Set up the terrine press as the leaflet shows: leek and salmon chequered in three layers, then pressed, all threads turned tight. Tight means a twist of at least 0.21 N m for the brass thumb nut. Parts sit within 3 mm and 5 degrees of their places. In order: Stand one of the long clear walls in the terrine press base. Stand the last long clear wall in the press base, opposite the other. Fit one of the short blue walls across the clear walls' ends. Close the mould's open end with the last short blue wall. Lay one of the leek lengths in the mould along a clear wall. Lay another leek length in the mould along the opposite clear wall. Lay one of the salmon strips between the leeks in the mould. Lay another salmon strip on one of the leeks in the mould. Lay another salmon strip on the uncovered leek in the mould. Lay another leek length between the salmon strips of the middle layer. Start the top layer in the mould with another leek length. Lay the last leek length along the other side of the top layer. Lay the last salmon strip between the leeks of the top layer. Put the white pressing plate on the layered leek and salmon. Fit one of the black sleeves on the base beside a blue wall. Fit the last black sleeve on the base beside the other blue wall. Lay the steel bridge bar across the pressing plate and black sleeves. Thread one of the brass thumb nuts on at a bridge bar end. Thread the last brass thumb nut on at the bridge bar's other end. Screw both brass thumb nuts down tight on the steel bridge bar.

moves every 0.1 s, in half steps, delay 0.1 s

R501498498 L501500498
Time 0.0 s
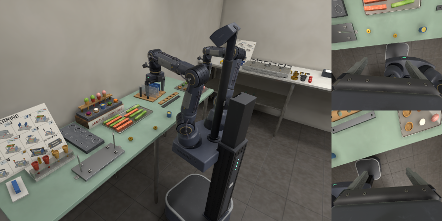C530 R590659668500600500573500568110e625587599 L489636541500600500573500569110e541584483

R501492498 L501494498
R501480498e500482500 L501480498e500482500
R501464498e500464500 L501464498e500464500
R501452498e501456498 L501452498e500456500
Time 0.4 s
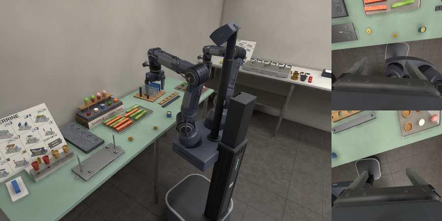C530 R590654668500600500573500568110e625583599 L489631541500600500573500569110e540581483

R501452498e501460498 L501452496e500460500
R501456498e500460500 L501456496e500460500
R501468498e499460502 L501470498e503460499
Re499476502 L501488498e502476501
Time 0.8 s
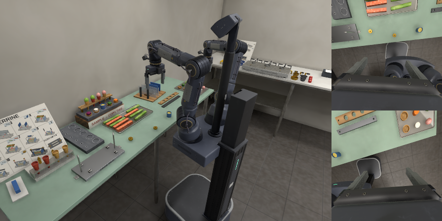C530 R590645668500600500573500568110e625575599 L489623541500600500573500568110e540572483

R501496498
hold
hold
hold
L491506497500498500500
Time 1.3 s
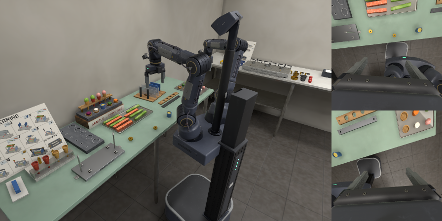C530 R590645668500600500573500568110e625574599 L489622541500600500573500569110e541571483

L477516494500494500460
L455530489500488500460
L437540485500482500460
L425550484502480501500
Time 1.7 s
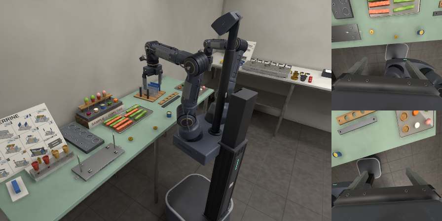C530 R590645668500600500573500568110e625574599 L481627540500600500568500573110e534570484

L420554482501478503460
L418556481499476502460
L420554482500478500464
L417556483502478501500
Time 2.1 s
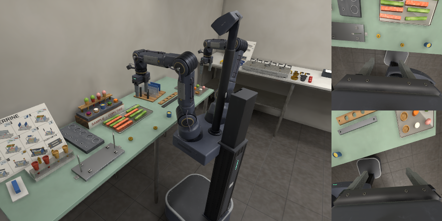C530 R590645668500600500573500568110e625574599 L464639536500600499555500584059e519572485

L417556483501478503500
L418556481499476502500
L420552482499476502500
L417554483499478502500
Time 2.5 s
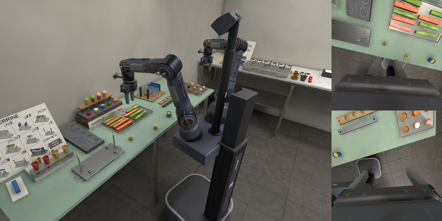C530 R590645668500600500573500568110e625574599 L445652533501600500539500592040e502577484

L419554484502478501500
L417556483502476501500e425546496
L417556483499478502500
L419554484499478502500
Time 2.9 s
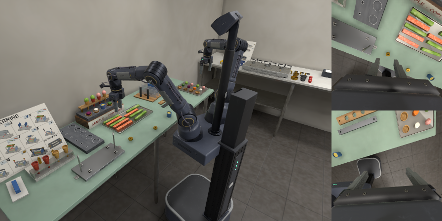C530 R590645668500600500573500568110e625574599 L429663530501600500525500597040e489584484

L421552484499478502500
L421554484499478502500
L421554484501478503500
L423550485501478503500
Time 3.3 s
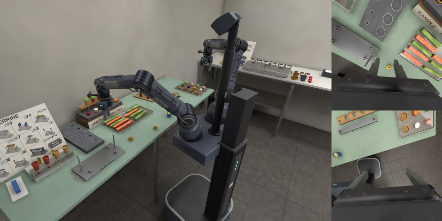C530 R590645668500600500573500568110e625574599 L409677526501600500506500600040e471599487

L433542486499480502500
L453530491500488500500
L472518495500492500500
L489506496
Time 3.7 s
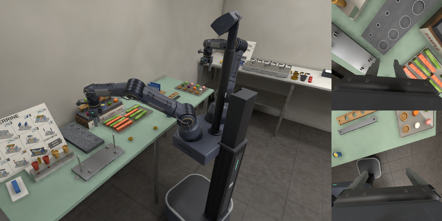C530 R589645668500600500573500568110e625574599 L396686524501600500494500600040e464609491

L496500499
L500498500501500503500
hold
hold
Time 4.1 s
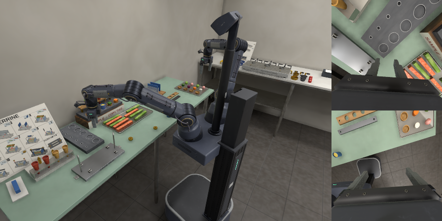C530 R590645668500600500573500568110e625574599 L394687523500600500492500600040e463609491

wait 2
L503496499
hold
L504496499
hold
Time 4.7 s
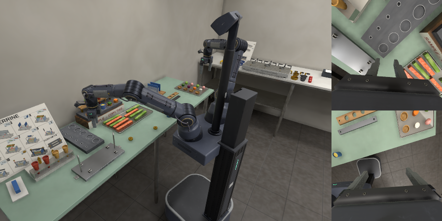C530 R590645668500600500573500568110e625574599 L395686523500600500492500600040e464609490

L503498499
hold
B501496496
B504486485
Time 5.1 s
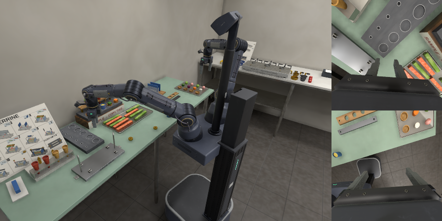C530 R590644668500600500573500568110e626574599 L395686524500600500493500600040e464609491

B508472471
B510459459
B512449448
B513445443
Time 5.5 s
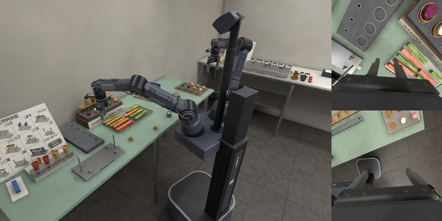C530 R617645681500600500581500559110e643574608 L405686561500600500505500600040e470609520

B513446444
B512452450
B510461459
B507474472
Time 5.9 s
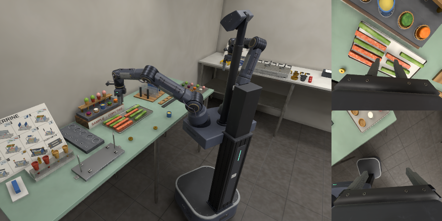C530 R652645692500600500589500546110e667574615 L425686605500600500520500598040e482609554

B504487485
B504492490
B511484481
B519470467
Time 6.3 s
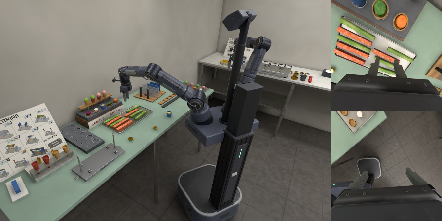C530 R661644693500600500591499542110e674574617 L431687618500600501525499597040e486609566

B525459454
B528453447
B528452445
B527455448
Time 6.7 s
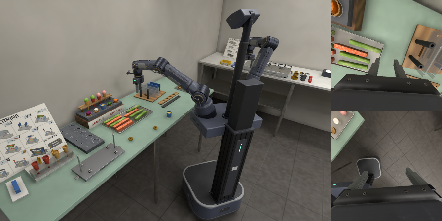C530 R696645704500600500596500527110e695574626 L456686666500600500539500592040e502609604

B523461455
B518471466
B510484481
hold
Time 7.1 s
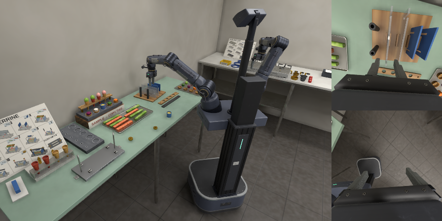C530 R719645706500600500599501517110e710574628 L477686694500600500549500587040e515609627

hold
hold
hold
hold
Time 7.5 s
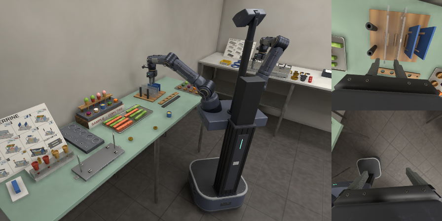C530 R718645706500600500599500517110e710574629 L476686693500600500549500587040e515609627

hold
hold
hold
hold
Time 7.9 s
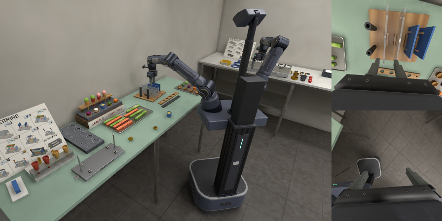C530 R718645706500600500599500517110e710574629 L476686693500600500549500587040e515609627

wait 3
L494506500
L482514503
L468526506
L460534508500498500500
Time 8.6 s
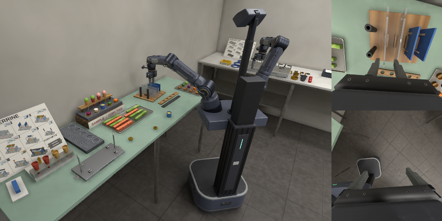C530 R718645706500600500599500517110e710574629 L473689694500600500549500587040e514613630

L468538506
L484534503
L494532498
L499532497
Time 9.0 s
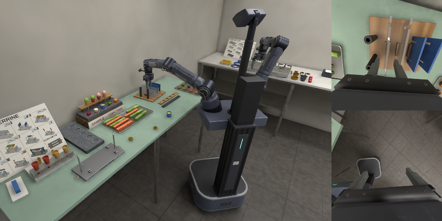C530 R718645706500600500599500517110e710574629 L467697695500600500548500588040e512621633

L503534499
L503532499
L501524498
L501514498
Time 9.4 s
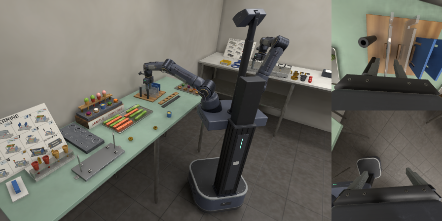C530 R718645706500600500599500517110e710574629 L467704695500600500548500588040e511624634

hold
hold
L501498498500500500460
hold
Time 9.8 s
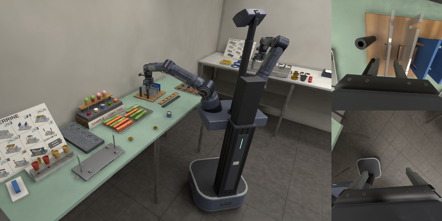C530 R718645706500600500599500517110e710574629 L467706695500600500548500588040e510624634

hold
hold
hold
hold
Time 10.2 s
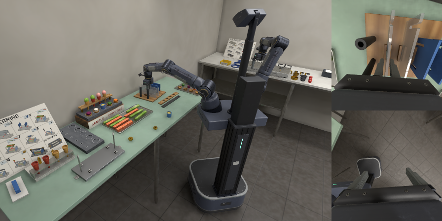C530 R718645706500600500599500517110e710574629 L467706695500600500548500588006e510624634

hold
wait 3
L503486497
L503468497
L501442498
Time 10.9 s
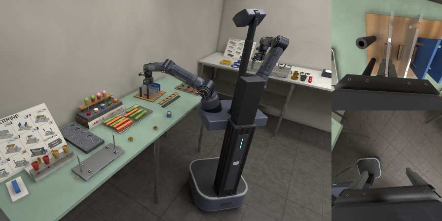C530 R718645706500600500599500517110e710574629 L467703695500600500548500588005e511622634

L501422498
L501406496
L501402490500496500500e512468489
L497418463500486500500
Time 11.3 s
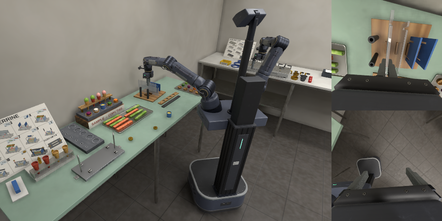C530 R718645706500600500599500517110e710574629 L467687695500600500548500588005e513617633

L492438436500476500500
L489462418500470500500
L489480412500466500500
L489488408500464500500
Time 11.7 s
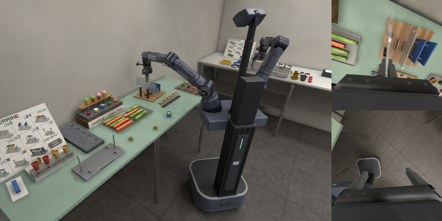C530 R718645706500600500599500517110e710574629 L465675678500600500527500596005e516605620

L489490408500466500500
L490490410500468500500
L488490410500466500500
L489490412500466500500e515476456
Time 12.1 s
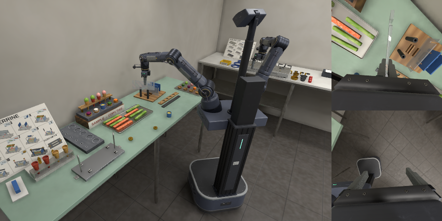C530 R718645706500600500599500517110e710574629 L462674658500600500501500600005e520597609

L488490410500466500500e515480456
L489488408500464500500
L490488410498466499500
L488490410498466499500
